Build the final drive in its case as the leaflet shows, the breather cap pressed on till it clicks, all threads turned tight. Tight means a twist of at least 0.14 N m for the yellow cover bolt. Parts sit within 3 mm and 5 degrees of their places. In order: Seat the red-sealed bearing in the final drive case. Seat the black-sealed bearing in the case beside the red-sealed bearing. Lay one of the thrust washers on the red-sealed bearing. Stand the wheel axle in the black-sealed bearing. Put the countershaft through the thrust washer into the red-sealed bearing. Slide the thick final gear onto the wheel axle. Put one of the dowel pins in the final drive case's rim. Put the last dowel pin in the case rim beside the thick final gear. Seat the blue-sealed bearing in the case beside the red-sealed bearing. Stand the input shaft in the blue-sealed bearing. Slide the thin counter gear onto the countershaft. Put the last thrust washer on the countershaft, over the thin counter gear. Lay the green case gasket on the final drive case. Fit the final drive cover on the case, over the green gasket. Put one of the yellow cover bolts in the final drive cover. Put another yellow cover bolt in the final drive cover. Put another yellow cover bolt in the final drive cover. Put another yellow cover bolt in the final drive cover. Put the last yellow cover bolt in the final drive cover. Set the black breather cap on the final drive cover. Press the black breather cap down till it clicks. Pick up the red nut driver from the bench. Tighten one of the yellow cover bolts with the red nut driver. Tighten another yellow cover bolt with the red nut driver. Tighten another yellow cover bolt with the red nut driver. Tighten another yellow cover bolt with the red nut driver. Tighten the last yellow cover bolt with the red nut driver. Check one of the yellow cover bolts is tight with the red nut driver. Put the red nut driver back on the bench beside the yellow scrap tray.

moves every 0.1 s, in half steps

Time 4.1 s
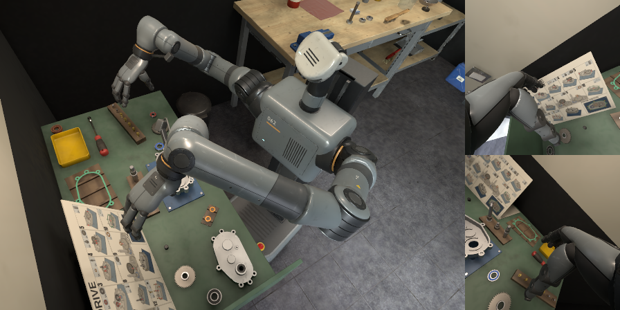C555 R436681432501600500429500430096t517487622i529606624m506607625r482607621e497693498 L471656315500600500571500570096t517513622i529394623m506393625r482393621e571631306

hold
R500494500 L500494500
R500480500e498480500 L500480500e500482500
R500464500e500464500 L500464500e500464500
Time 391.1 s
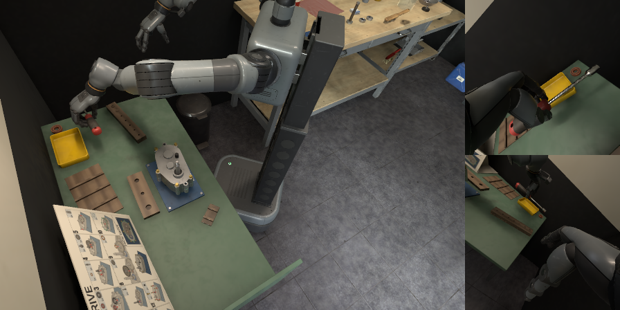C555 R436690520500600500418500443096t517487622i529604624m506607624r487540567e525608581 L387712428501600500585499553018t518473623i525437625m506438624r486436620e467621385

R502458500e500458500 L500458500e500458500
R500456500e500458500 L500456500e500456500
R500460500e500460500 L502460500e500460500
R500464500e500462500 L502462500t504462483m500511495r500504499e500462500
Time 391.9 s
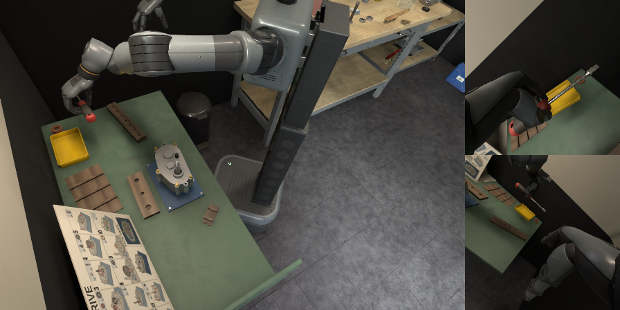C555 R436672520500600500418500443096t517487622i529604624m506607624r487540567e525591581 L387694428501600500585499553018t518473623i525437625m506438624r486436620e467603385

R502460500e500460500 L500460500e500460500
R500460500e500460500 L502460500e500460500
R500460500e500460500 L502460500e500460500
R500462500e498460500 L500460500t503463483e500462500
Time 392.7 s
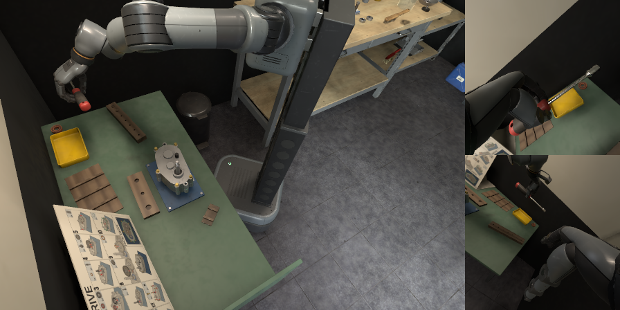C555 R436658520500600500418500443096t517487622i529604624m506607624r487540567e524575581 L387681428501600500584499553018t517473623i525437625m506438624r486436621e466588386

hold
hold
hold
hold
B500500496
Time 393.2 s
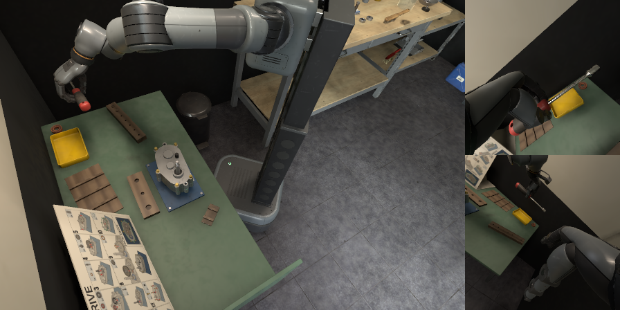C555 R436658520500600500418500443096t517487622i529604624m506607624r487540567e524576581 L387681428501600500585499553018t517473623i525437625m506438624r486436621e466588386

B500500486
B500500471
R502500504 L502498506 B500500456
B500500445
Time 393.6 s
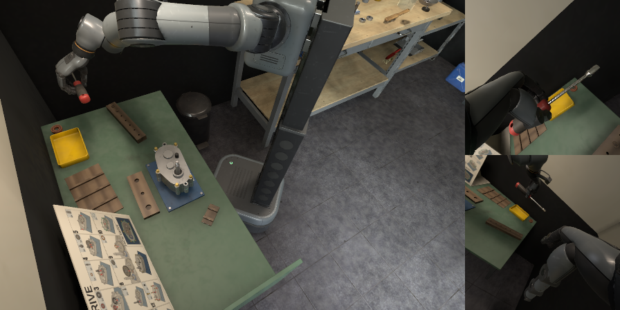C555 R440658529500600501414500449096t517487622i529604624m506607624r487540567e533576584 L384681441501600500588499547018t517473623i525437625m506438624r486436621e461588393

B500500436
R504498504 L502496504 B500500430
R504498500 B500500426
L502498500 B500500426
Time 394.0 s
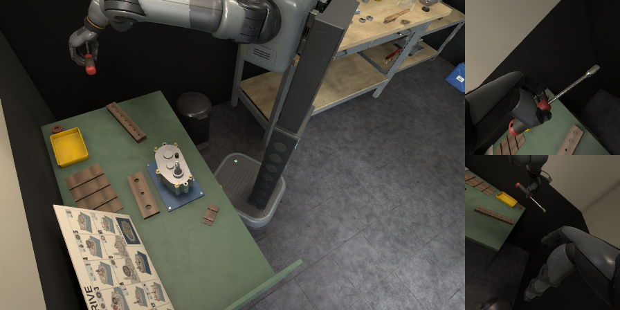C555 R457658554500600500405500468096t517487622i529604624m506607624r487540567e559576588 L384681479501600500596499528018t517473623i525437625m506438624r486436621e448588417

B500500428
B500500432
B500500439
L500498498t503463484m500512495 B500500449
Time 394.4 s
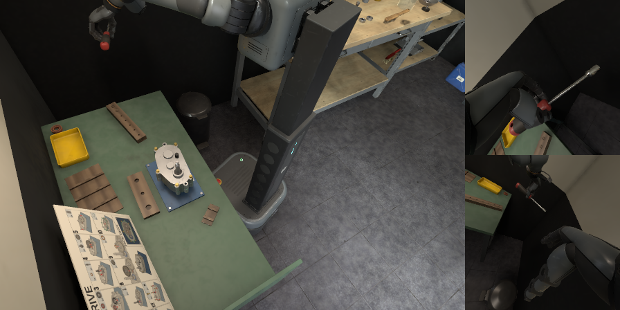C555 R478658575500600500401500488096t517487622i529604624m506607624r487540567e585576587 L391681517501600500600499507018t517473623i525437625m506438624r486436621e441588442

L498498496 B500500461
B500500475
R496498496 L496500494 B500500489
R494500496 L496500494 B493500499
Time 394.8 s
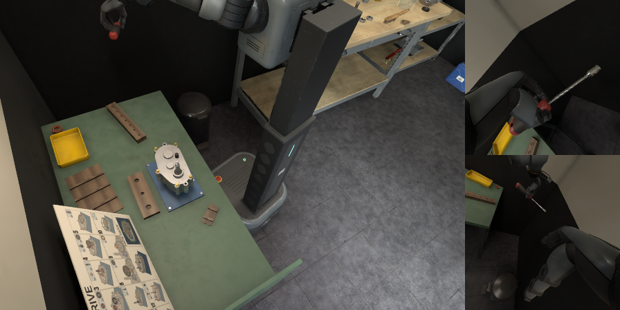C555 R488658582500600500400500497096t517487622i529604624m506607624r487540567e595576585 L396680531501600499600499499018t517473623i525437625m506438624r486436621e440588453

B479500501
R502496494 B464500501
B453500500
B449500500
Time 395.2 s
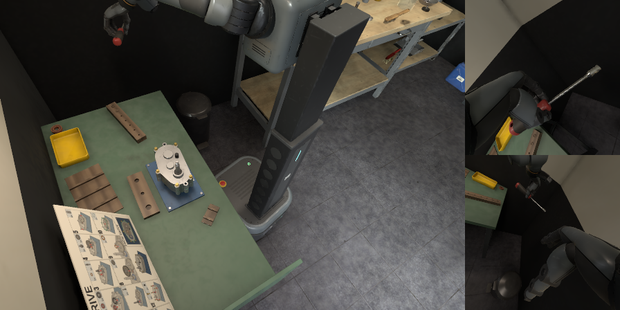C555 R494659573501600500400501496096t517487622i529604624m506607624r487540567e604575575 L403682522502600499600498499018t517473623i525437625m506438624r486436621e449588441

B452500500
B462500500
B478500500
B493500501
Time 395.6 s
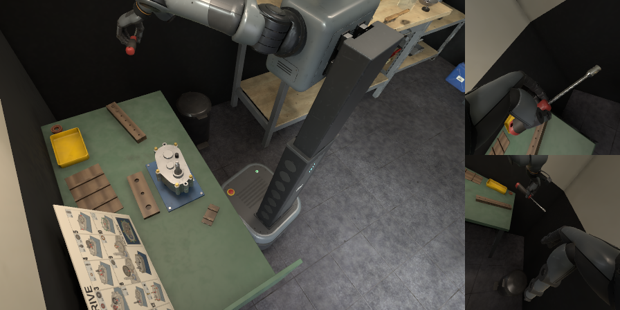C555 R510656556499600502400499496096t517487622i529604624m506607624r487540567e615576563 L419678505500600501600500499018t517473623i525437625m506438624r486436621e460588430

B501500506
B502500514
B501500523
L511486483 B500500531
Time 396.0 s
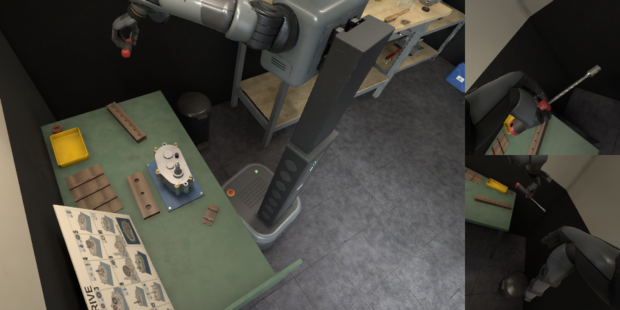C555 R502659559500600499400500493096t517487622i529604624m506607624r487540567e610576564 L413682504501600499600499503018t517473623i525437625m506438624r486436621e461588426

R509490481 B499500538
L501496490502498500500 B499500545
B500500551
B500500556
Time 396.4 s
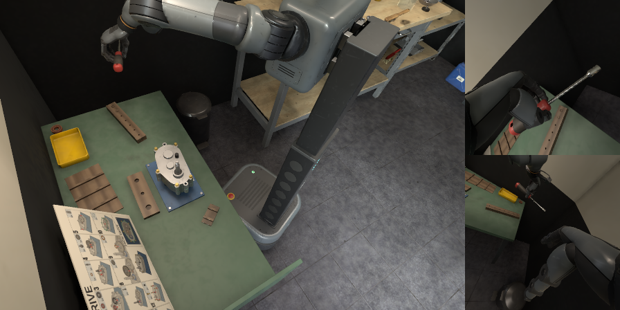C555 R489658544500600501402500480096t517487622i529604624m506607624r487540567e594576566 L408680478501600500599499517018t517473623i525437625m506438624r486436621e464588409

B500500561
R502498496 L502496496 B500500567
B500500572
L505496492 B500500576
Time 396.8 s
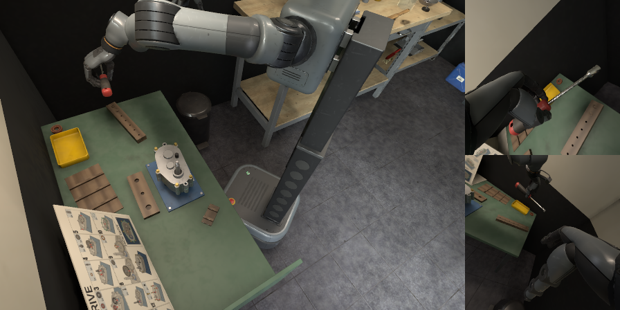C555 R470658523500600500408500461096t517487622i529604624m506607624r487540567e569576565 L404681442501600500593499536018t517473623i525437625m506438624r486436621e473588385

B500500579
B500500581
R498500502 B500500582
B500500583
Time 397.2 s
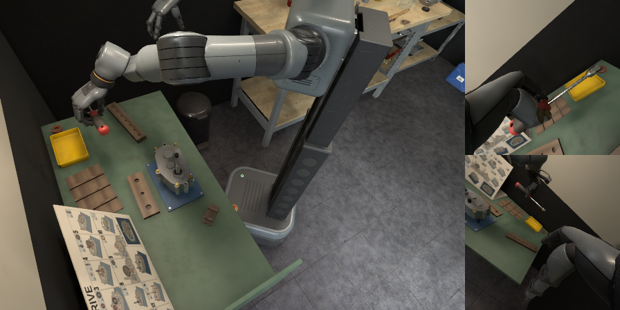C555 R454658493500600500420500440096t517487622i529604624m506607624r487540567e540576557 L409681398501600500582499557018t517473623i525437625m506438624r486436621e490588359

B500500584
B500500584
L502498498 B500500583
B500500581
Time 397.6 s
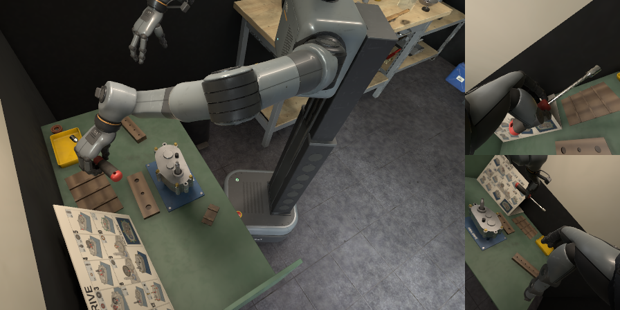C555 R446658458500600500438500422096t517487622i529604624m506607624r487540567e512576542 L426681355501600501565499576018t517473623i525437625m506438624r486436621e514588338

B500500578
R502500502 B500500574
B500500569
B500500565
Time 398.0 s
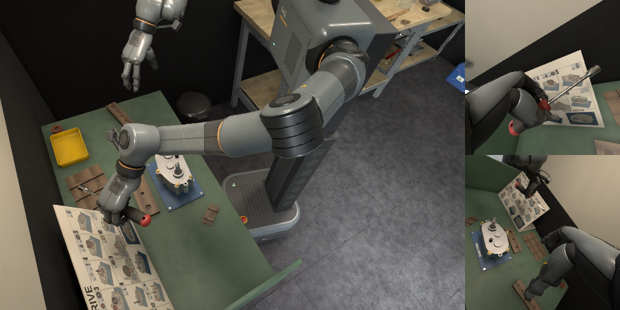C555 R446658426500600500457500410096t517487622i529604624m506607624r487540567e492576523 L449681321500600501546499589018t517473623i525437625m506438624r486436621e539588324

L500498502t503463484m500513494 B500500559
B500500554
L498498504 B500500547
R500500504 B500500540
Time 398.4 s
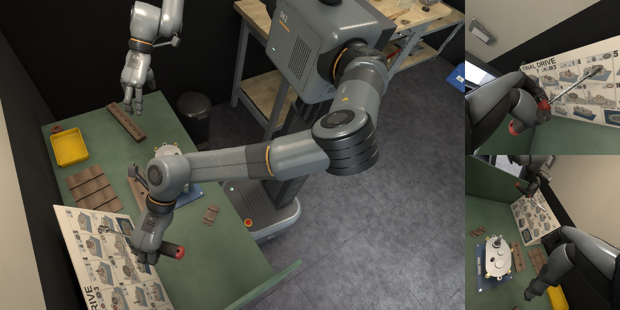C555 R450658402500600500473500404096t517487622i529604624m506607624r487540567e479576506 L471681300500600501531499595018t516473623i525438625m506438624r486436621e559588318

B500500533
B500500526
B500500519
L498498504 B500500511
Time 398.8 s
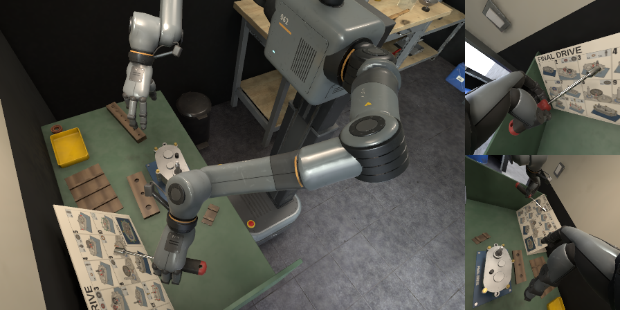C555 R454658391500600500481500402096t517487622i529604624m506607624r487540567e475576497 L484681291500600501523499597018t516473623i525438625m506438624r486436621e570588316

R498500504
hold
hold
hold
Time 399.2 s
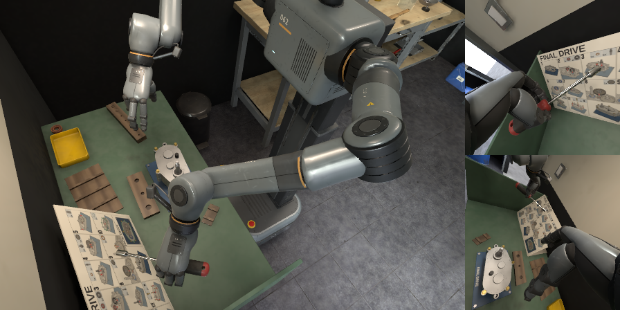C555 R454658391500600500482500402096t517487622i529604624m506607624r487540567e474576496 L484681291500600501522499598018t516473623i525438625m506438624r486436621e570588316

R502498500
hold
hold
hold
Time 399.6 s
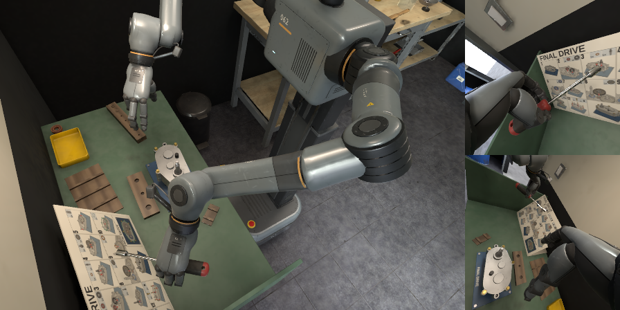C555 R454658391500600500482500402096t517487622i529604624m506607624r487540567e474576497 L484681291500600501522499598018t516473623i525438625m506438624r486436621e570588316

R497508510500502500500t500501500i500500501m500499500 L499498508498504502500
R497516520500504500500t500506502i499495500m500493500 L499498518496508504500
R494528532500506500500t500511501i499489500m500488500 L500496528492514505500
R491536541500506500500t499515501i499487500m500488500 L499494534489518507500
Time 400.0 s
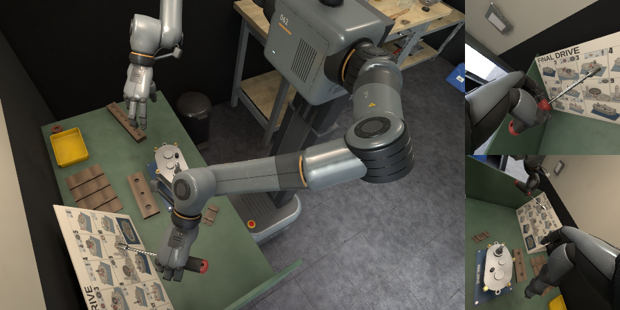C555 R453662395500600500479500402090t517492623i528598625m506600624r487540567e475577499 L484680294498600497528503596018t516473623i525438625m506438624r486436621e572588316

R488546555500510500500t500513500i499488500m500488500 L497496544487522509500
R485554563500512500500t500511500i499487500m500488500 L496498552483526509500
R485564569500512500500t500512500i499488500m500488500 L498498556483530511500
R482566573498512500500t500506500i500495500m500489500 L496496558483532513500e510502497
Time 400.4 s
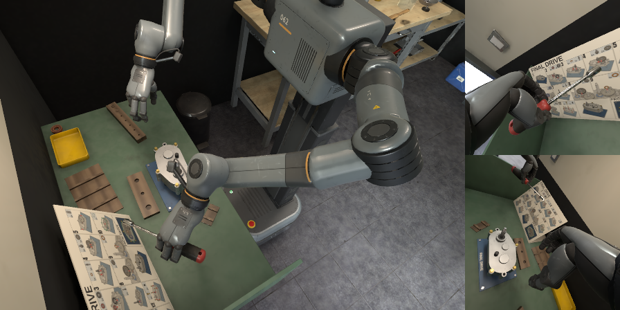C555 R450673408500600500471500404059t517508624i527582625m506585624r487540567e476584508 L483679304489599487545517588018t516473623i525438625m506438624r486436621e575589315

R482566573498514500500t500504500i500496500m500495500 L498498558483532513500
R482566573500514500500t500503500m500496500 L498498558483530511500
R480566573500512500500t500503500 L498500556483530511500
R480566573500512500500t500501500m500499500 L496498554481532513500
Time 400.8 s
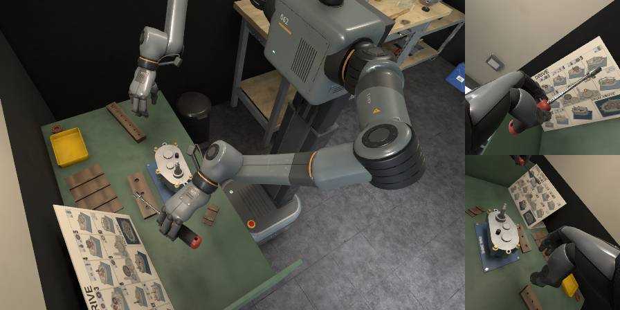C555 R446688424500600500462500408049t517513624i526578625m506579624r487540567e480591518 L481679317477595477562532571018t516473623i525438625m506438624r486435621e576590314

R483564569500512500500t500504500i500497500m500497500r500500497 L498500552481532513500
R485556563500512500500t500501500i500499500m500499500r500500499 L498500552483532511500e508524495
R488548555500512500500t500505500i500498500m500497500r500500499 L498500556481530509500
R491540545500510500500t499500500i500502500m500501500r500500501 L496498558477528508500
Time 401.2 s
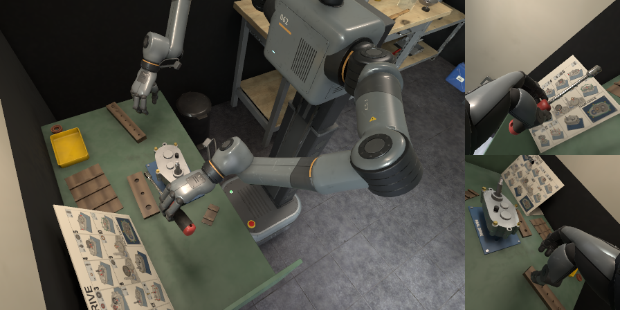C555 R442701438500600500454500411044t517516624i526576625m506577624r487540566e483598524 L480678328463588471574547549018t516473623i525438625m506438624r486435621e577595313

R494528532r500500501 L496498560475528508500
R494520522500504500500t500499500 L495498562475526506500
L496500560473526506500
R500502502 L496500558473526506500e479526506
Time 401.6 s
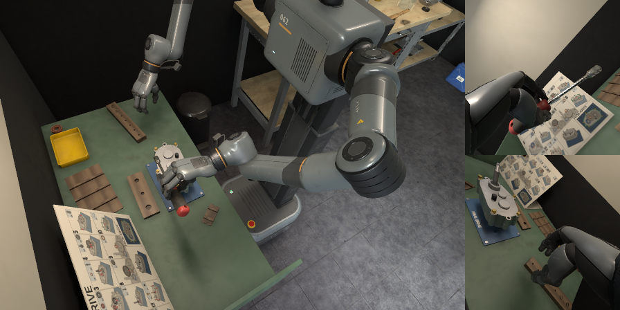C555 R441705443500600500450500413046t517516624i526578625m506578625r487540566e485601526 L478678341452580463578558523018t516473623i525438625m506438624r486435621e571599315

L496500556474524504500e479524506
L496500554472524504500e471516512
L496498556470522504500e463508515
L496498558470520502500e463510515
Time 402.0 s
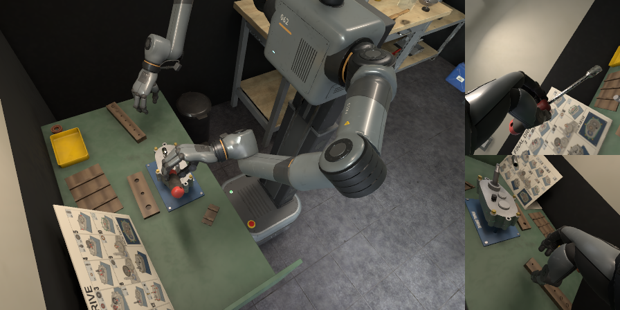C555 R441705443500600500451500413046t517516624i526578625m506578625r487540566e485601526 L477677353443569456578562496018t516473623i525438625m506438624r486435621e565603317

L494500558470520502500e473522514
L494500558468520502500e477526512
L496500560468520502500e469518518
L497500562468520502500e458506525
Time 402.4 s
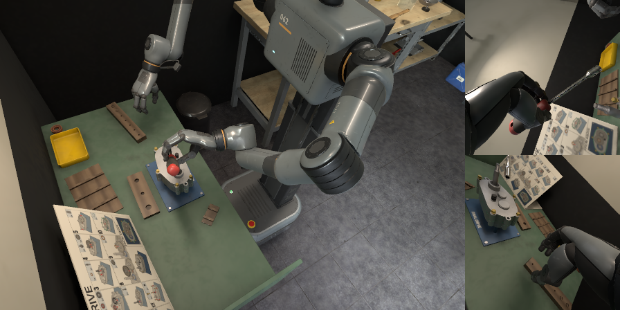C555 R441705443500600500451500413046t517516624i526578625m506578625r487540566e485601526 L475677366435557450575558469018t516473623i525438625m506438624r486435621e558607320

L496498558468516500500
L494498554466512497500
L494500554464510497500
L496500554464510497500
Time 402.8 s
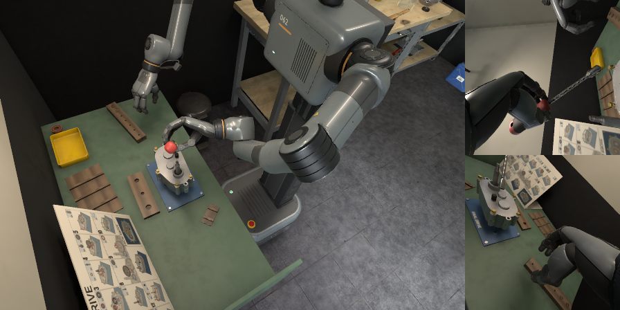C555 R441705443500600500451500413046t517516624i526578625m506578625r487540566e485601526 L474676378430544443571546447018t516473623i525438625m506438624r486435621e549608327

L496500554464510497500e455502543
L496500554464510497500t504464485i498522491m500514493e455496545
L494500556464508497500
L496500558464508497500
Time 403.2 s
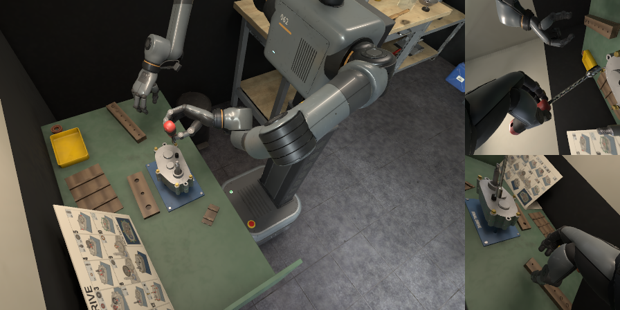C555 R441705443500600500451500413046t517516624i526578625m506578625r487540566e485601526 L472676389427529438568528432018t516473623i525438625m506438624r486435621e539609336

L496498556464510497500
L496500554464510497500e466496548
L496500550468510498500e468494550
L497500544472508498500
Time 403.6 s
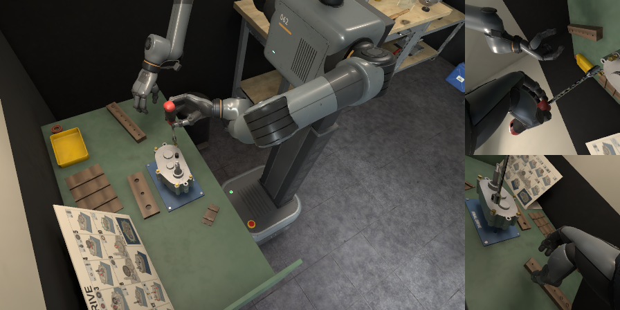C555 R441705443500600500451500413046t517516624i526578625m506578625r487540566e485601526 L471675401422513438563507422018t516473623i525438625m506438624r486435621e532609347

L498502532476506498500
L498506522482504499500
L499514512
L499520508498502500500
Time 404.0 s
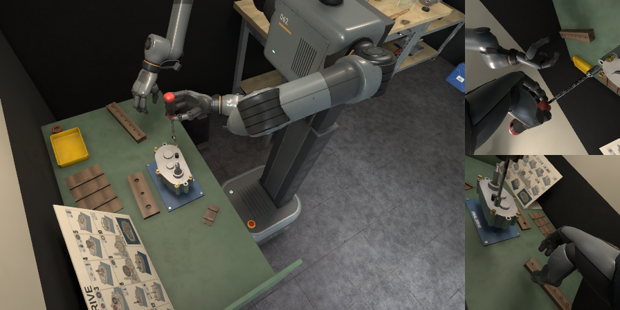C555 R441705443500600500451500413046t517516624i526578625m506578625r487540566e485601526 L470677407421506439560495420018t516473623i525438625m506438624r486436621e529610352

hold
hold
L502500500
hold
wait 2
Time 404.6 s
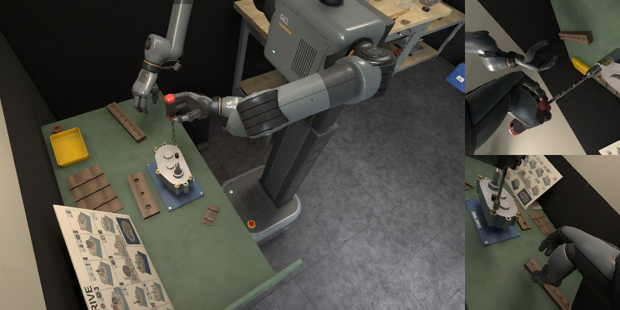C555 R441705443500600500451500413046t517516624i526578625m506578625r487540566e485601526 L470679407420506440560495420018t516473623i525438625m506438624r486436621e529611353

L502504500
L504508500
L504508500
L504508498
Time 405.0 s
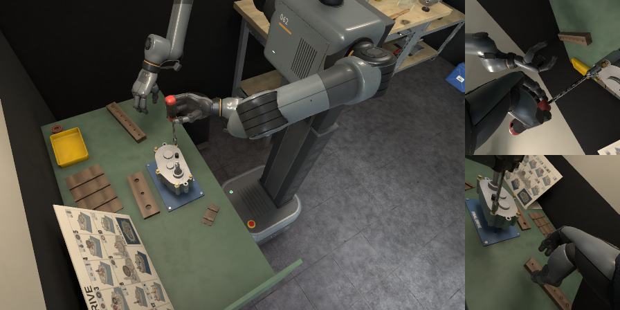C555 R441705443500600500451500413046t517516624i526578625m506578625r487540566e485601526 L471680407420506440560495420018t516473623i525438625m506438624r486436621e529612353

L502506498498500500500
L502504500
L502504500
L500506500500504500500
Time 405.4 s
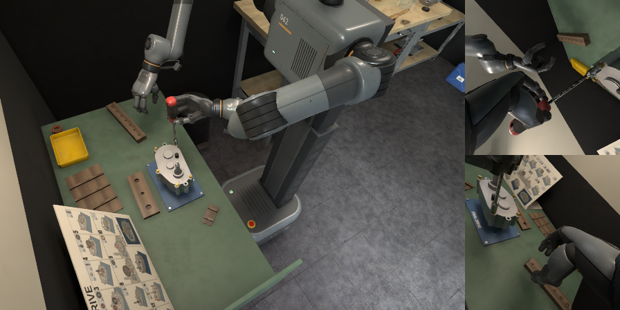C555 R441705443500600500451500413046t517516624i526578625m506578625r487540566e485601526 L471681407420505440559495420018t516473623i525438625m506438624r486435621e529613353

L500504498500516500500
L502504494500530500500
L503504492500536500500e515474465
L503504492502536498500e524484454
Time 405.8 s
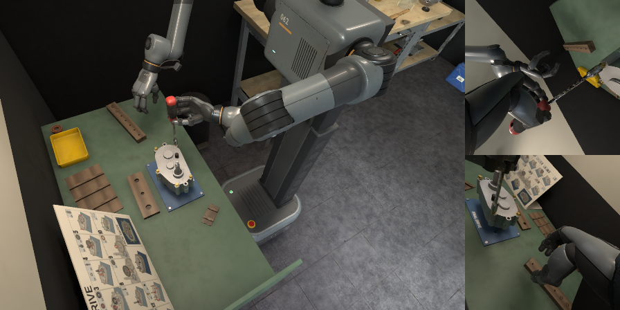C555 R441705443500600500451500413046t517516624i526578625m506578625r487540566e485601526 L471681407409505459541495409018t516473623i525438625m506438624r486435621e531609349

L503504492500538498500e525486456
R500500500 L503504492500538500500e523480462
L501504492500538500500e523480466
L500504494500538498500e520484471
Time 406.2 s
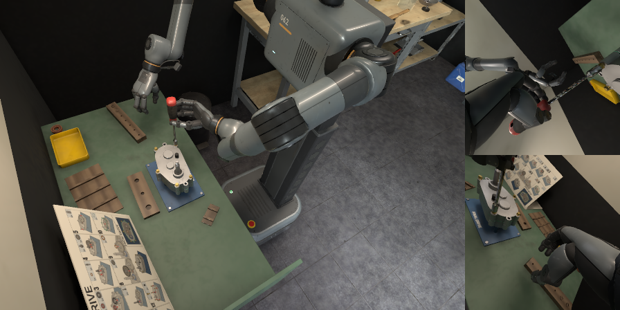C555 R441705443500600500451500413046t517516624i526578625m506578625r487540566e485602526 L471682407401505486514496401018t516473623i525438625m506439624r486435621e536605340

L499502492500538498500e520484475
L501502492500538500500e513486481
L501500492500536500500e509484489
L498500494498534500500e504484494
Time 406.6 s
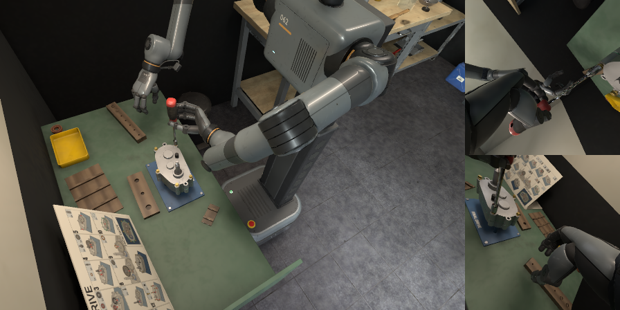C555 R441705443500600500451500413046t517516624i526578625m506578625r487540566e485601526 L472682407401505513487496401018t516473623i525438625m506439624r486436621e539602336

L498500496498522500500
hold
hold
R500496496500494500500t500497500i500502500m500503500
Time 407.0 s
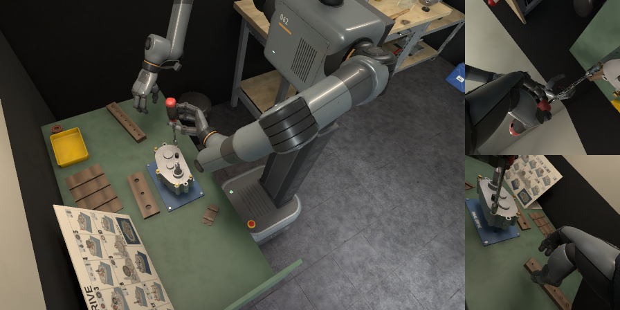C555 R441705443500600500451500413046t517516624i526578625m506578625r487540566e485601526 L471682407402505519481496402018t516473623i525438625m506439624r486436621e539601336

R501490490500490500500i500503500
R499482486500484500500t500497500
R499476482500478500500
R500470478500474500500
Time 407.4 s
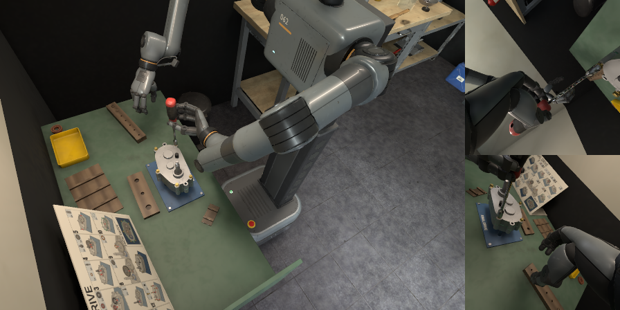C555 R441701439500600500464500407051t517513624i527581625m506581625r487540566e482596522 L471682407402505519481496402018t516473623i525438625m506439624r486436621e539601336

R500468478500472500500
R497472482502476500500
R495480490502484500500
R493482487500488500500e494484479
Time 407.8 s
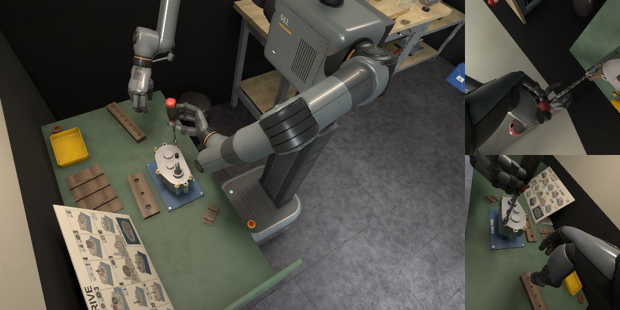C555 R440695436499600500479500402052t517513624i527581625m506581625r487540566e478582510 L472682406402505519481496402018t517473623i525438625m506439624r486436621e539601336

R497486492500488500500e500508504
R504494498502488498500e500508504
R502490496500488498500
R501482488500478500500e495492486
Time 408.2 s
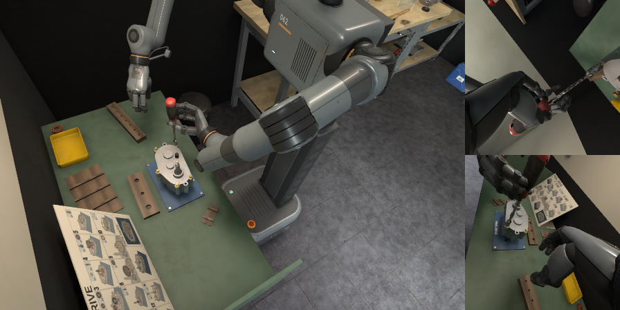C555 R440693435500600500489500401052t517513624i527581625m506581625r487540566e477583510 L471682407402505519481496402018t516473623i525438625m506439624r486436621e539601336

R500470478500468500500e493492483
R498460472500464500500e492492479
R498456470500464498500e492492477
R500454468500464498500e492498479
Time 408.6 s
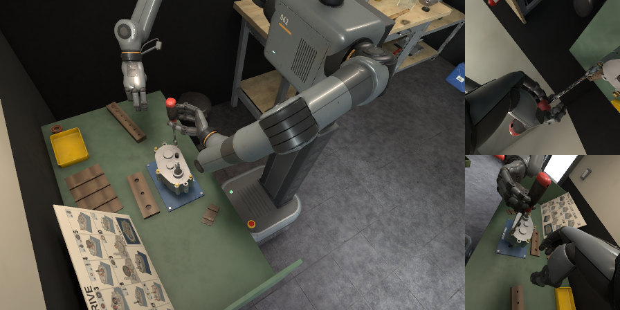C555 R440684428500600500516500401052t517513624i527581625m506581625r487540566e476581506 L472682407402505519481496402018t516473623i525438625m506439624r486436621e539601336

R502454468500462500500e491502483
R506456470500462500500e491506485
R512460475500464500500e493508489
R518462477500464498500e493510489
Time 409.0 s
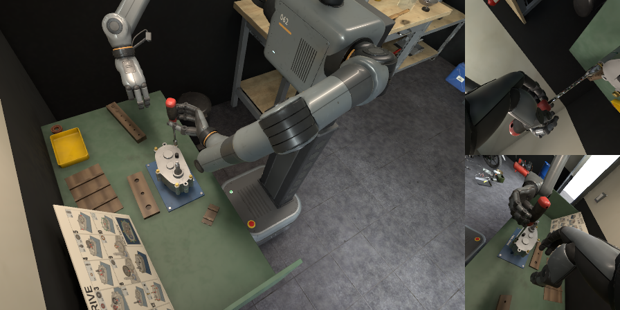C555 R442675422499600500543500410052t517513624i527581625m506581625r487540566e474582503 L472682406402505519481496402018t517473623i525438625m506439624r486436621e539601336

R524464480500464498500e493508487
R530464480500464500500
R536462479500462500500
R538462477500462500500
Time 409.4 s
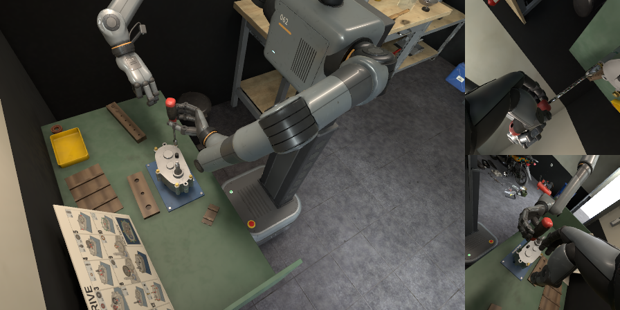C555 R449667418499600500567500426052t517513624i527581625m506581625r487540566e473582500 L471682407402505519481496402018t517473623i525438625m506439624r486436621e539601336

R536464479500464500500
R532468480500464498500
R529472484502462498500
R527472484502462500500
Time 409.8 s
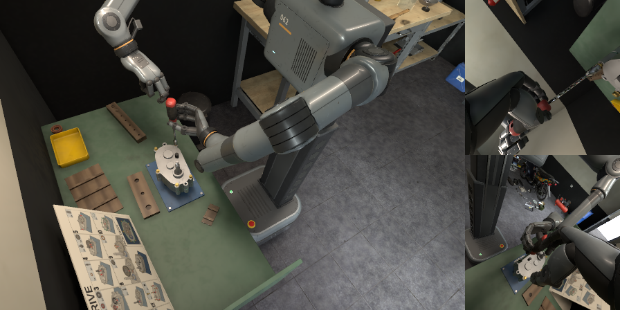C555 R456660414500600500585500448052t517513624i527581625m506581625r487540566e472579494 L471682407402505519481496402018t517473623i525438625m506439624r486436621e539601336

R529470482500464500500
R533468482500464500500
R533466482500464500500
R533468482500464498500m500501500
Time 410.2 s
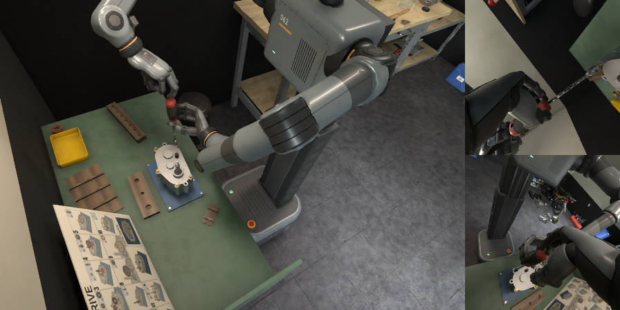C555 R463653410499600500596500473051t517513624i527581625m506581624r487540566e472577488 L472682406402505519481496402018t517473623i525438625m506439624r486436621e539601336

R531470482500466498500
R525474486500472500500e502482470
R521478488500476500500
R517484491502482500500
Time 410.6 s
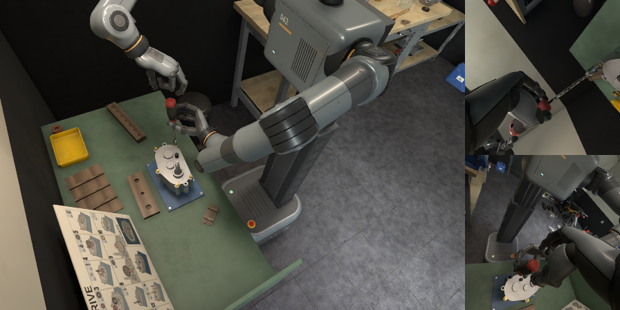C555 R468647407500600500600500494052t517513624i527581625m506581624r487540566e472574482 L472682406402505519481496402018t517473623i525438625m506439624r486436621e539601336

R512490495502488500500
R506494496500494500500
hold
hold
